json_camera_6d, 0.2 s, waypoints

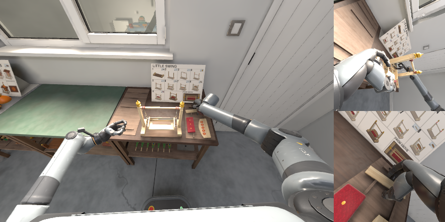R 225 -3 857, -1 68 74, -12 -73 67, 44, tips 17 17 124, 26 77 125, 6 76 124, -13 40 67. L -228 91 613, 99 -8 -14, -8 46 -88, 17, tips 17 -23 107, 26 -69 109, 6 -44 74, -13 -41 66. Base. Camera 1418, 0 -67 -74
{"right": {"position": [0.225, -0.003, 0.857], "rotation": [-0.993, 0.082, -0.086, -0.119, -0.732, 0.671], "gripper": 0.044, "thumb": [0.017, 0.017, 0.124], "index": [0.026, 0.077, 0.125], "middle": [0.006, 0.076, 0.124], "ring": [-0.013, 0.040, 0.067]}, "left": {"position": [-0.228, 0.091, 0.613], "rotation": [-0.138, -0.883, -0.449, -0.085, 0.462, -0.883], "gripper": 0.017, "thumb": [0.017, -0.023, 0.107], "index": [0.026, -0.069, 0.109], "middle": [0.006, -0.044, 0.074], "ring": [-0.013, -0.041, 0.066]}, "base": [0.000, 0.000, 0.000]}

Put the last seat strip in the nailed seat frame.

{"right": {"position": [0.225, -0.003, 0.858], "rotation": [-0.993, 0.082, -0.086, -0.118, -0.731, 0.672], "gripper": 0.035, "thumb": [0.017, 0.022, 0.124], "index": [0.025, 0.071, 0.125], "middle": [0.006, 0.072, 0.124], "ring": [-0.013, 0.040, 0.066]}, "left": {"position": [-0.228, 0.091, 0.613], "rotation": [-0.137, -0.882, -0.450, -0.083, 0.463, -0.882], "gripper": 0.017, "thumb": [0.017, -0.023, 0.107], "index": [0.026, -0.069, 0.109], "middle": [0.006, -0.044, 0.074], "ring": [-0.013, -0.041, 0.066]}, "base": [0.000, 0.000, 0.000]}
